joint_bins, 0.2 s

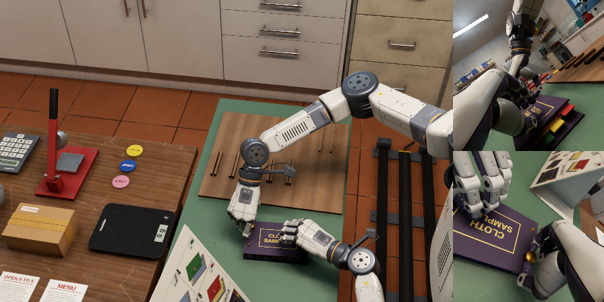R joints 75 47 -96 79 118 -52 -67, 562 -201 23, 0 -1 -100, 10 100 -1, 5, tips 18 32 106, 18 61 107, 6 43 66, -10 40 58, -21 40 53. L joints 17 4 -72 101 -52 -53 68, 445 -178 49, 64 -30 -71, -64 31 -70, 14, tips 14 -33 123, 21 -62 126, 4 -62 125, -12 -63 122, -28 -65 109. Torso joints 688. Base. Camera 378 761 1304, 17 -69 -71, -98 -20 -4

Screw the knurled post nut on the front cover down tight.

151 137 90 155 104 180 207 0 128 128 128 128 128 128 128 128 128 128 128 128 128 128 128 128 128 128 128 128 128 128 111 128 128 128 128 128 128 128 128 128 128 128 128 128 128 128 128 128 128 128
